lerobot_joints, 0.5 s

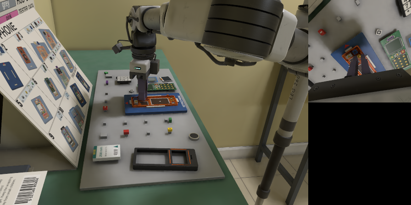R joints -38 107 92 118 76 80 -58, 634 -162 37, 0 0 -100, -36 -93 0, 10. Torso joints 526. Camera 702 520 381, -13 -87 -47, -99 14 3
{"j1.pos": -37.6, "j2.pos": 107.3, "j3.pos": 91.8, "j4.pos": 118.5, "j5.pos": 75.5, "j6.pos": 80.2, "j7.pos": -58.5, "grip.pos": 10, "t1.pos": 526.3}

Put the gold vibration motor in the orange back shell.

{"j1.pos": -37.6, "j2.pos": 107.1, "j3.pos": 92.1, "j4.pos": 118.6, "j5.pos": 75.8, "j6.pos": 80.0, "j7.pos": -58.6, "grip.pos": 23, "t1.pos": 526.1}
